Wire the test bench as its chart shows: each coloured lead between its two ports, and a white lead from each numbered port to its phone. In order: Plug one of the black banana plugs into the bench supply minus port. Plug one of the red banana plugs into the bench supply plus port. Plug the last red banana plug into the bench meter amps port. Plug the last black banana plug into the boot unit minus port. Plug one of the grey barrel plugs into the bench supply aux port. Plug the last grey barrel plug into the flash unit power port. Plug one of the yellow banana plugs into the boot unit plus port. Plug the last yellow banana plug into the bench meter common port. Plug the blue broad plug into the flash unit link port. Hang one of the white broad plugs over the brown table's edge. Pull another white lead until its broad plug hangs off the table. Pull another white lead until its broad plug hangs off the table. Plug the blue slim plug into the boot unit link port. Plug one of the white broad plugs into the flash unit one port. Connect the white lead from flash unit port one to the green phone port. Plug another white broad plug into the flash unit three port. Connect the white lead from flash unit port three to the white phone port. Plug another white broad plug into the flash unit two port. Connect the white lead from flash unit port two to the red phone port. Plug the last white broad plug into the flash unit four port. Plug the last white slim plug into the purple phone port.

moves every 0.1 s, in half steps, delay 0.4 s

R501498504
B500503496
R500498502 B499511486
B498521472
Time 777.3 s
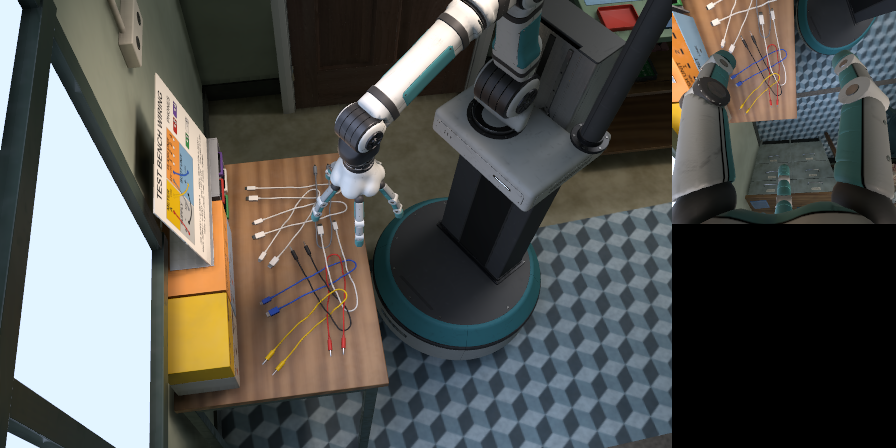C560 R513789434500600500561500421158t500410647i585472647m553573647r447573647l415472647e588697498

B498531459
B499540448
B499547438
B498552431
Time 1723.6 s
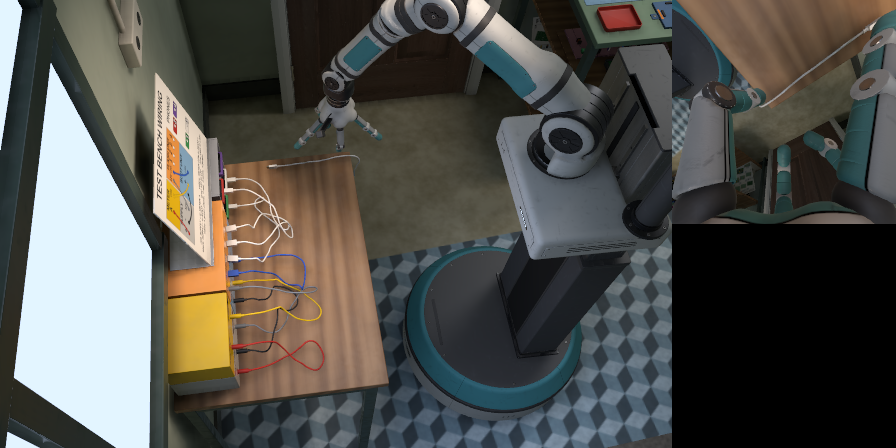C560 R504865537498600502484498599057t500455646i613464629m519526634r481526634l387464629e557717503

R502528498502500502500t500509498r503497500
R502512498t500507499r502497500
Rt500506500
hold
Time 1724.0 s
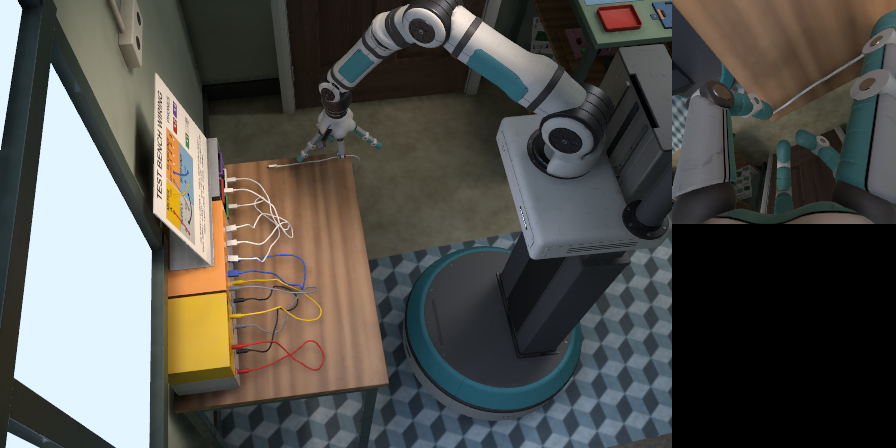C560 R504878537501600499482501598035t500468634i613464629m513517632r486518633l387464629e553730507

Rt500503498i499500500m498498498r502498498l501500501
Rt500501500i500499500m499500500r501500500l500499500
Rt500501500r501500500
Rt500503499i501500499m499498499r501498499l501500501
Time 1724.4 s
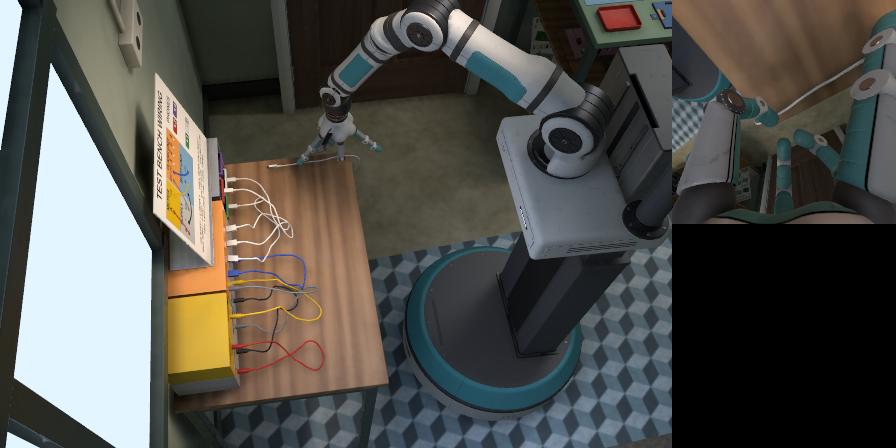C560 R504881537500600500482500598024t500478633i613464629m511515633r489515633l387464629e552733508

Rt500501500i502500498m501501500r499501500l499500499
R502502498t500501500i502500498l499500499
R502512498t500500501i503499497m501501501r499501501
R502522498
R500530500
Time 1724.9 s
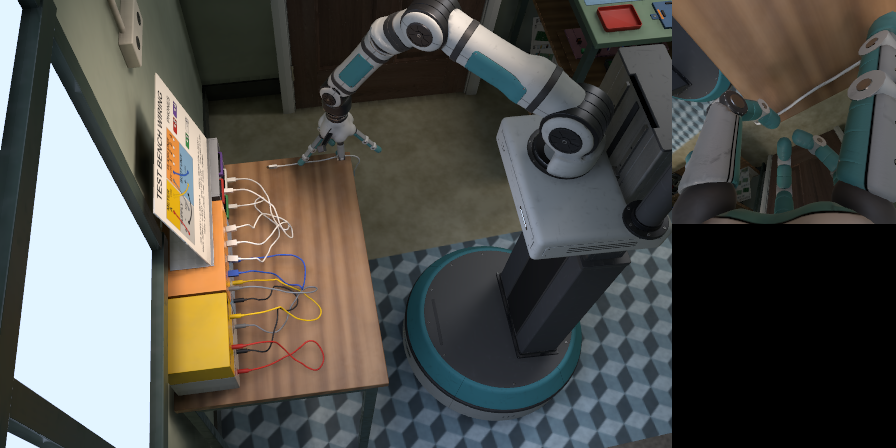C560 R504881537500600500482500598022t500480632i611464631m510515632r490515632l388463630e552733508

R500528500i503499497
R502524498
R502518500
R502514498
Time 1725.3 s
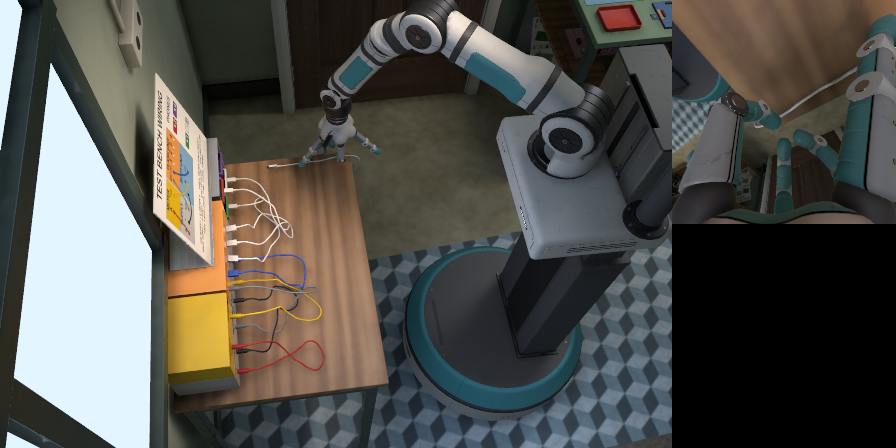C560 R505885537500600500482500598022t500481632i611464631m511515633r489515633l389464631e551737508

R502508498
hold
hold
hold
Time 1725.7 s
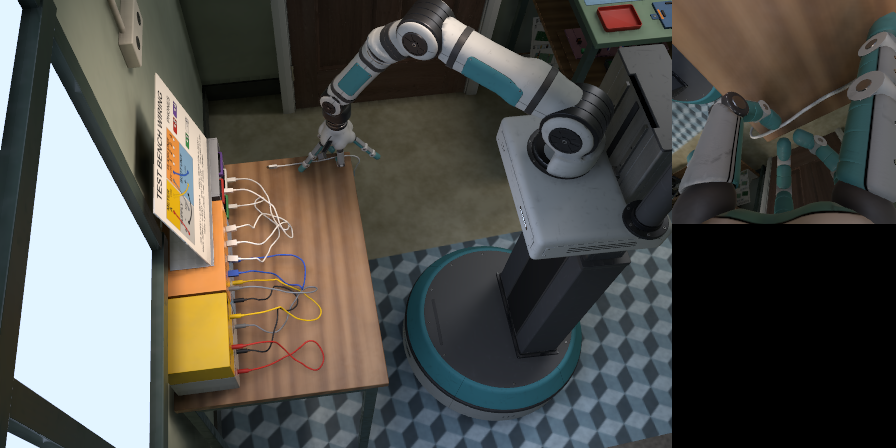C560 R504890537500600500482500598022t500481633i611464631m511515633r489515633l389464631e551741509

Rt500503500i501499498m498498500r502498500
Rt500505500m497496500r503496500
Rt500505500m497496500r503496500
Rt500505500m497496500r503496500
Rt500505500m497496500r503496500
Rt500505500i504499496m497496500r503496500
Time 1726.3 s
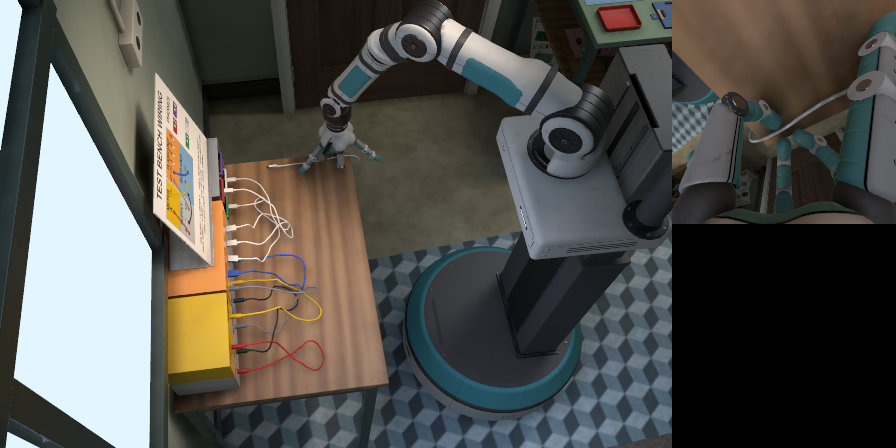C560 R504891537500600500482500598021t500482633i611464631m511515633r489515633l389464631e550742509

Rt500505500m497495500r503495500
Rt500505500m496495500r504495500
Rt500505500m495495501r505495501
Rt500506499m495494500r505494500
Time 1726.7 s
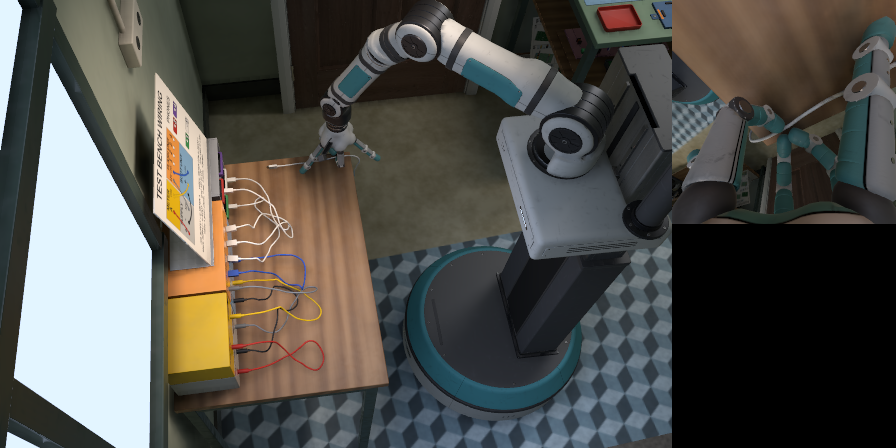C560 R504891537500600500482500598008t500489633i608464633m507510633r493510633l389464631e550742509

Rt500503498m494493498r505496498
Rt500504496m496496496
Rt500510491i502499498m492492492r508492492l501500500
Rt500515486i499500501m490488487r511488488l503501503
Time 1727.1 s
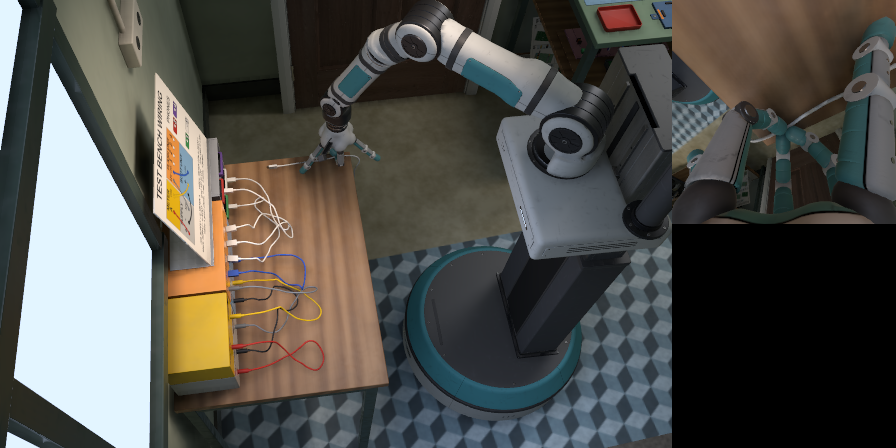C560 R504891537500600500482500598001t500492635i609465633m506507636r494506636l389464631e550742509

Rt500517484i496501503m488487485r512486486l506502505
Ri495502504m488487486l506502505
Ri495502504l506502505
Ri494502504l506502504
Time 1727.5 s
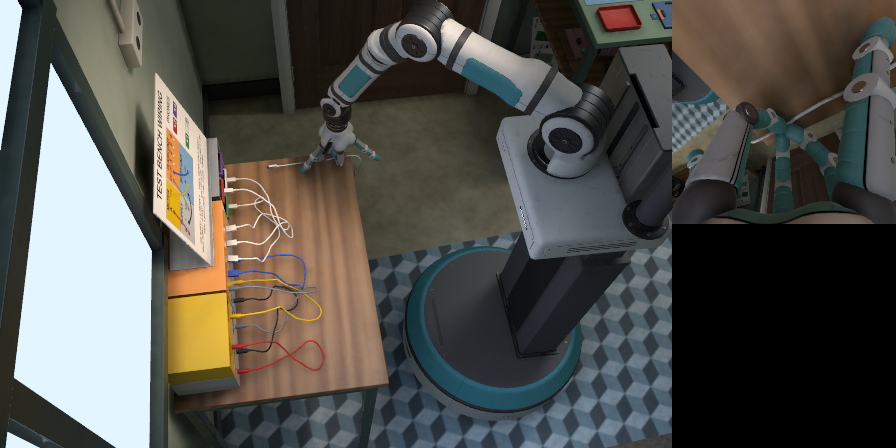C560 R504891537500600500482500598000t500492635i608465633m506505637r494505637l389464631e550742509

Ri494502504l504502503
hold
Ri494502504
hold
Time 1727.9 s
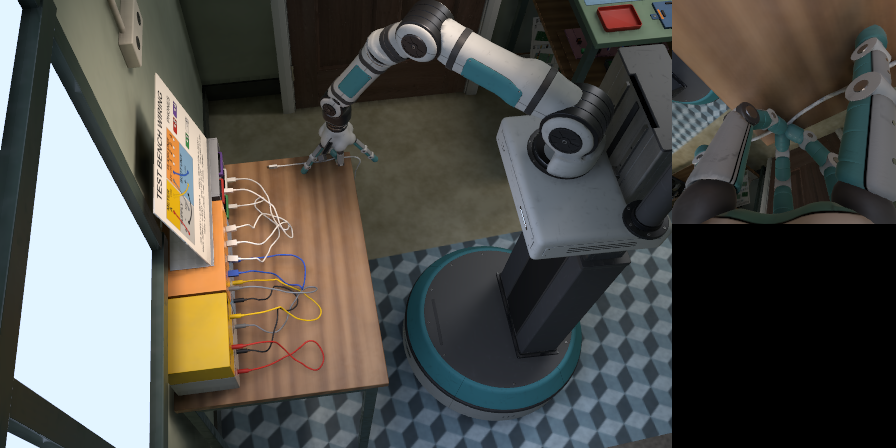C560 R504891537500600500482500598000t500492635i603466637m505505637r495504636l397466638e550742509

hold
hold
hold
R502492500
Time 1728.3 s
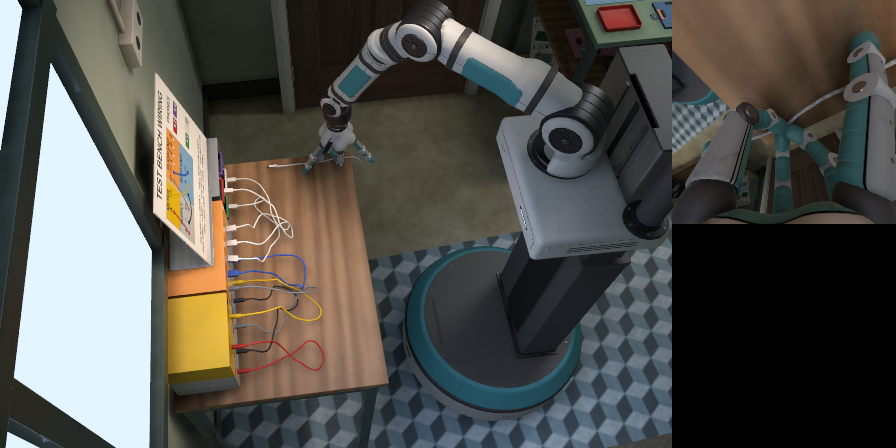C560 R504891537500600500482500598000t500492635i600467640m505505637r495504636l402469642e550742509

R502484500
R502480498
R500480498
hold
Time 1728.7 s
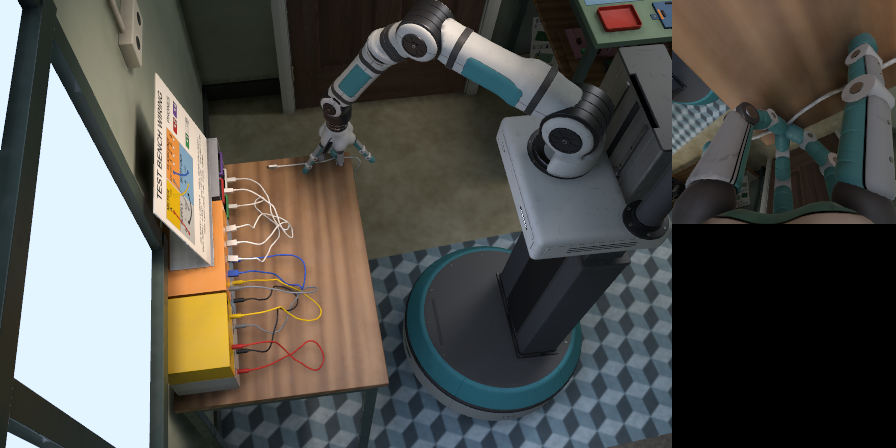C560 R504891537500600500482500598000t500492635i599468640m505504637r495504636l403469642e550742509

hold
hold
hold
hold
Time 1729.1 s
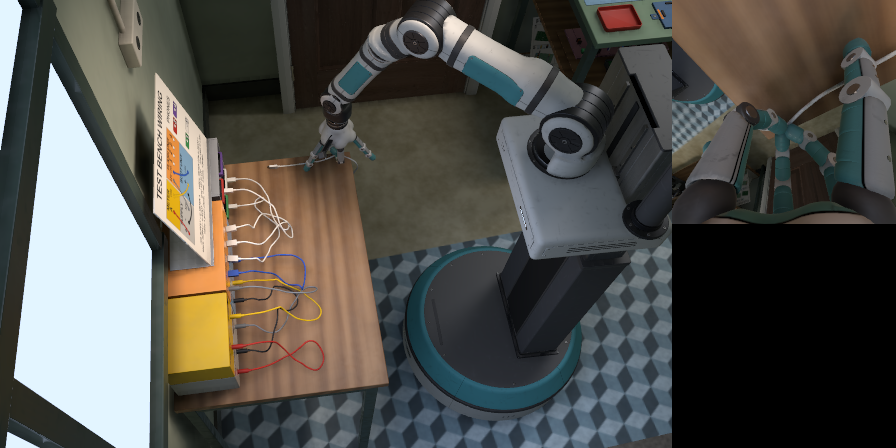C560 R504888537500600500482500598000t500492635i595469643m505505637r495504636l403469642e551739508

hold
hold
hold
hold
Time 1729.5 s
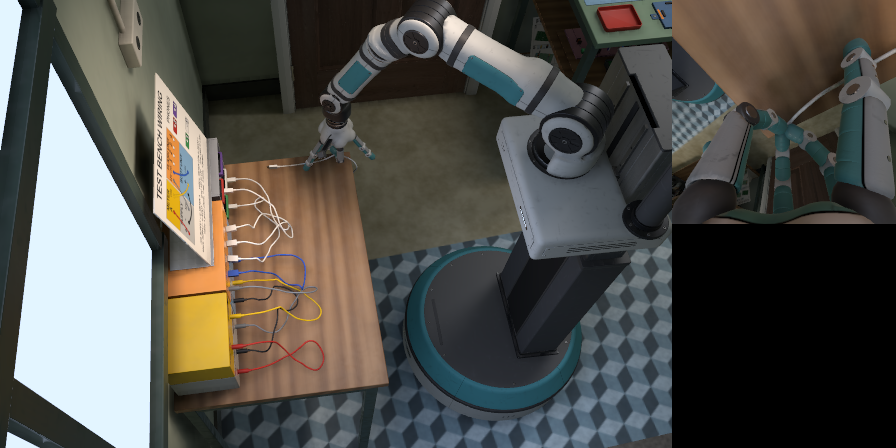C560 R504887537500600500482500598000t500492635i595469643m505505637r495504636l403469642e551739508

hold
hold
hold
R502496498
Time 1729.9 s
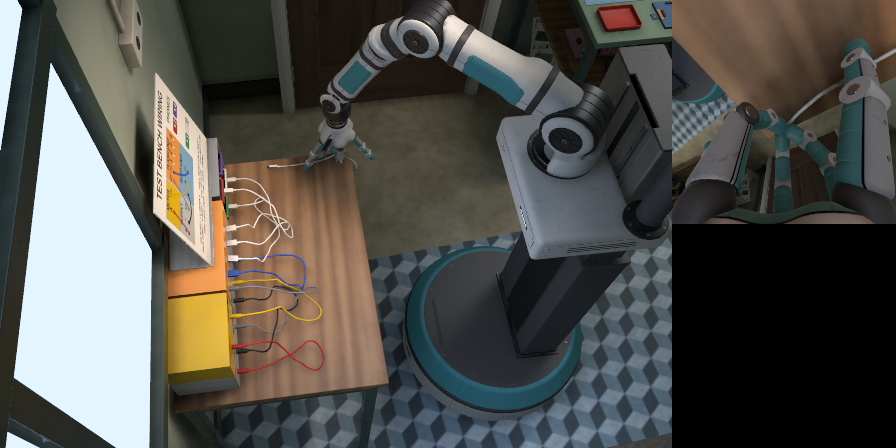C560 R504887537500600500482500598000t500492635i595469643m505505637r495504636l403469642e551739508

hold
hold
hold
R502498500
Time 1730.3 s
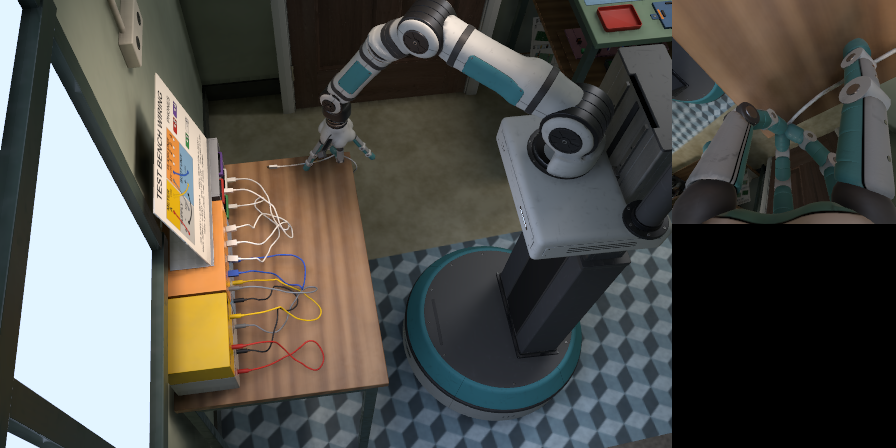C560 R504887537500600500482500598000t500492635i595469643m505505637r495504636l403469642e551739508

hold
hold
hold
hold
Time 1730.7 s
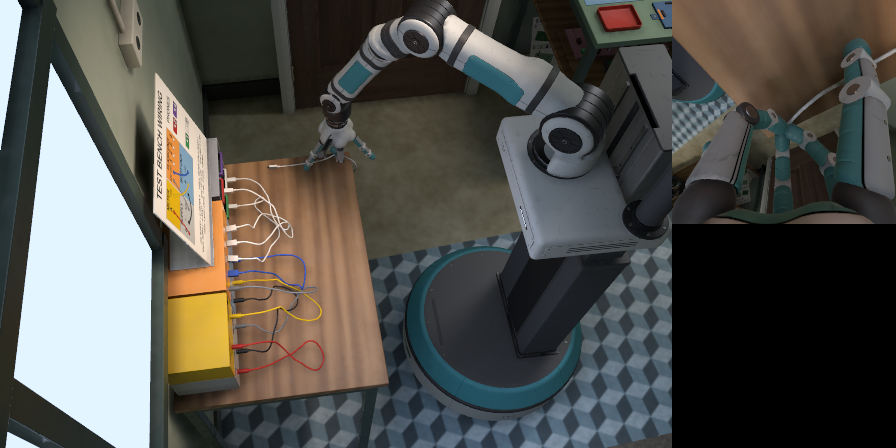C560 R504887537500600500482500598000t500492635i595469643m505504637r495504636l402469642e551738508

R502498496
R504496484500504500500
R507494473500510500500
R511492459500516500500
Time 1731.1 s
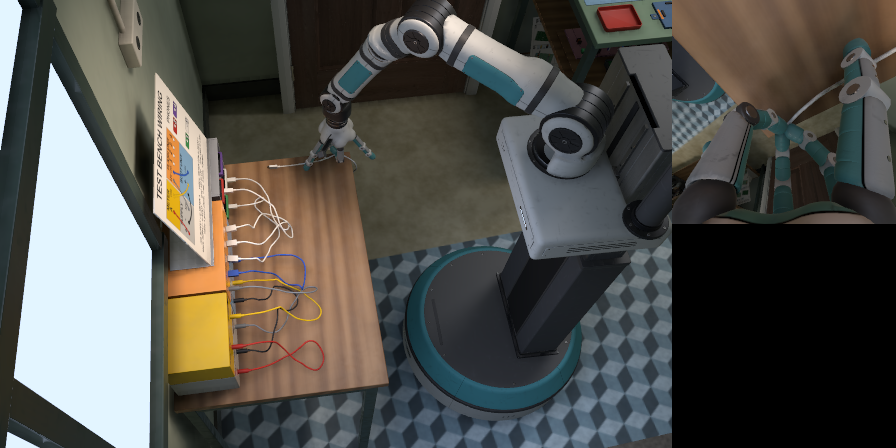C560 R504887537500600500482500598000t500492635i595469643m505504637r495504636l402469642e551738508

R510492449500520502500
R509494443500522502500
R509494443500524500500
R507496442500526500500
